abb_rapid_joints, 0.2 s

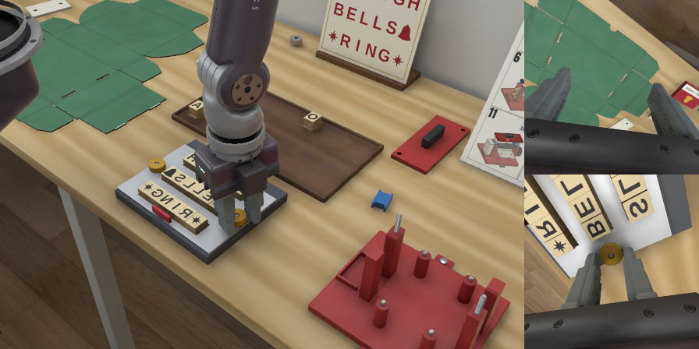R joints 45 47 46 100 -1 -13 85, 236 -363 836, 0 0 -100, 77 -64 0, 30. L joints 1 17 44 80 0 39 -1, 459 198 1052, 0 0 -100, 0 100 0, 94. Torso joints 844. Base. Camera -277 -563 1396, 71 23 -66, 30 -95 -1
T_ROB_R: MoveAbsJ [45.0,47.3,45.8,99.9,-0.7,-12.9,85.2], vmax, fine, tool0;
T_ROB_R: g_MoveTo 29.9;
T_ROB_L: MoveAbsJ [1.4,16.7,44.2,80.4,-0.1,38.7,-1.4], vmax, fine, tool0;
T_ROB_L: g_MoveTo 94.0;
Set_torso [843.7];
Set_base [0.0,0.0,0.0];

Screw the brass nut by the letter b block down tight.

T_ROB_R: MoveAbsJ [44.5,47.3,45.6,99.2,-0.3,-11.8,59.8], vmax, fine, tool0;
T_ROB_R: g_MoveTo 38.9;
Set_base [0.0,0.1,0.0];
